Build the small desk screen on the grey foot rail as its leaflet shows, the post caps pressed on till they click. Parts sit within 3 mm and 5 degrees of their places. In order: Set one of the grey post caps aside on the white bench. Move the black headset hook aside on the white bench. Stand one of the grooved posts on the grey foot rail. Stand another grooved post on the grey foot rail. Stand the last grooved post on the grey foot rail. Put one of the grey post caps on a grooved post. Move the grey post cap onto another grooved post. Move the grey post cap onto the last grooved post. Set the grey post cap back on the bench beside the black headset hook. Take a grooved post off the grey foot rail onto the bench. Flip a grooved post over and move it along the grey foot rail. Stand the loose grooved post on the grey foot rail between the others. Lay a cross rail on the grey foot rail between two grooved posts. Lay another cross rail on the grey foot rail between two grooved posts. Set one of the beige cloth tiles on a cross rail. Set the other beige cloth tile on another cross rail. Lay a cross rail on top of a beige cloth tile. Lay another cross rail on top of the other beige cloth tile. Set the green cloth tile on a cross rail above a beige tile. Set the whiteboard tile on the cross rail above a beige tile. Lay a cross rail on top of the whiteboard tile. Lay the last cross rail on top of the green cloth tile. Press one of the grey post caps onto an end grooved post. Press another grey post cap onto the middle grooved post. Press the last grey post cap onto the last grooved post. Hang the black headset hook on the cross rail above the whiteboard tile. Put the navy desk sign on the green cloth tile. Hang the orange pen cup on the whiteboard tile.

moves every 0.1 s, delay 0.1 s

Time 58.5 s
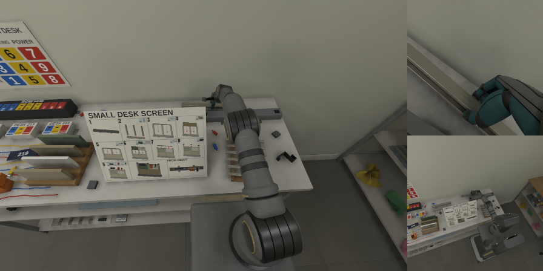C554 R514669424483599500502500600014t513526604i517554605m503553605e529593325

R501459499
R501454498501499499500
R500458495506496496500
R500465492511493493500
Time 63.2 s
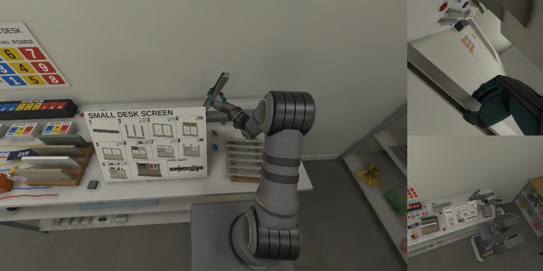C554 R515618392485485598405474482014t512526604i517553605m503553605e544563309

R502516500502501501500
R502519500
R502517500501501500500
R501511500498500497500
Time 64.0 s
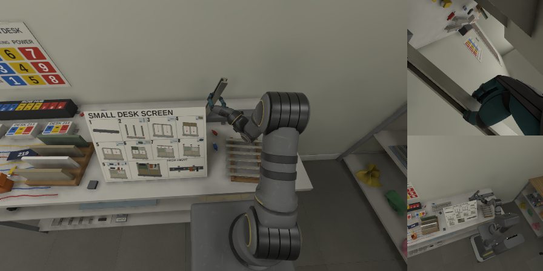C554 R515625392485489598404479483014t513526604i517553605m503553605e543565311

R492496507494500493500
R491496508494500493500
R491496508493500493500
R492496508493500493500
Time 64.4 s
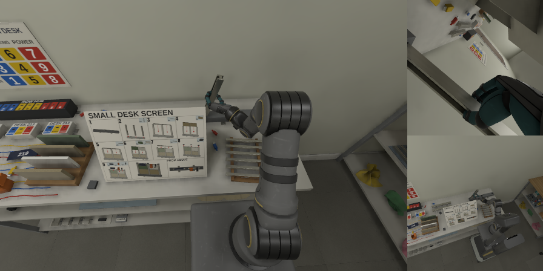C554 R513624394485496599403484484014t513526604i517553605m503552605e542563309

R491496508493500493500
R491497508494500493500
R491497508494500493500m501490495
R491498509494500493500
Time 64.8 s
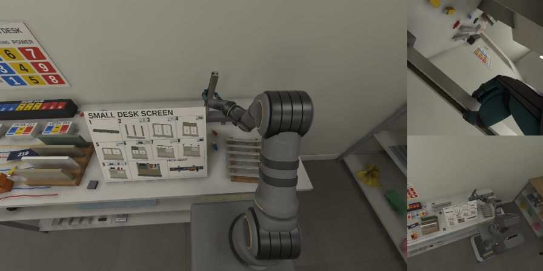C554 R510623397485504599402490485014t513526604i517553605m503552605e540561306

R492498509494500493500
R492498508494500493500
R491498508494500493500
R491498508494500493500
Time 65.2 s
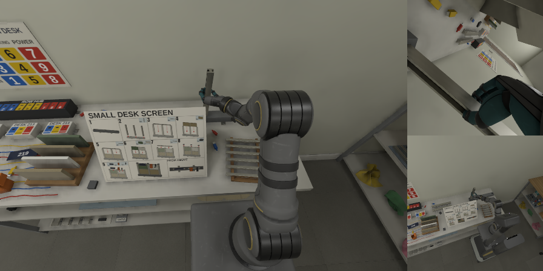C554 R506623400485512598401497485014t513526604i517553605m503552605e538559304

R491499508495500494500
R494501506497500497500
R496503504500500501500
R499503502
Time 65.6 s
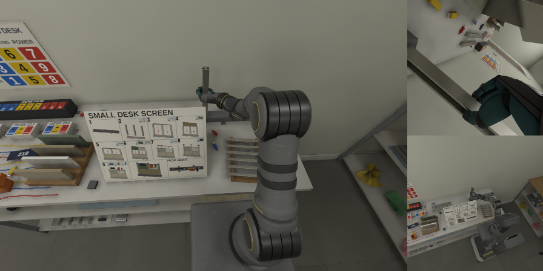C554 R504624402486516598401501485014t513526604i517553605m504553605e537559304

hold
hold
R501500500501500500500
hold
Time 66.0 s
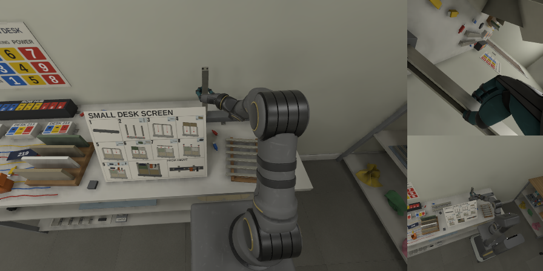C554 R504624402485515598401500485014t513526604i517553605m504553605e537560305

hold
hold
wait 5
R501506500
R501512500500501500500
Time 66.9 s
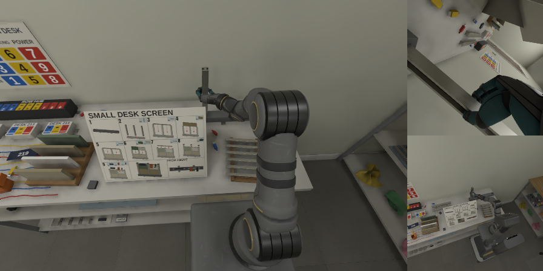C554 R504625402485515598401500485014t513526604i517552605m504553605e537560305

R501515500
R500514500
R500510500t498516495m500489494
hold
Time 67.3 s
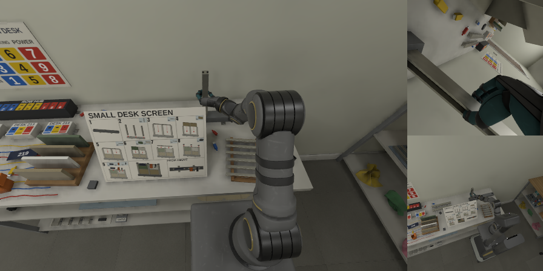C554 R504629402486515598401500486014t513526604i517552605m504553605e537562307

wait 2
Rt499512497i500491497m501491496
Rt500504499i500497499m500497499
Rt500499500i500501500m500501500
Rt500499500i500501500m500502500
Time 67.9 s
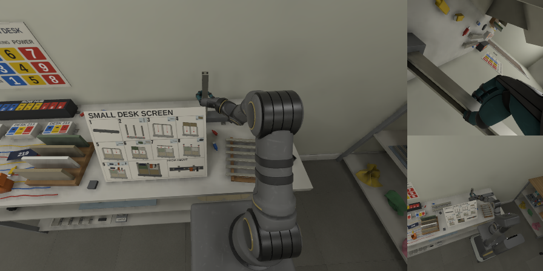C554 R504630402486515598401500486015t512525604i517553605m503553605e537562308

Rt500498500i500501500m500503500
Rt500498500i500502500m500503500
Rt501494500i500506500m500507500
Rt501488500i500511500m500510500
Rt501491500i500509500
